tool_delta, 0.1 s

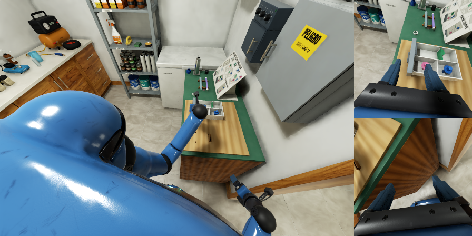R 345 735 106, 16 79 60, 70 34 -63, 94. L 130 593 558, 7 64 77, 100 0 -9, 58. Base. Camera 771, 0 79 61, 100 0 0

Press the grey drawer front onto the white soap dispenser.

R500500500 L497500492500500500500 B500500500
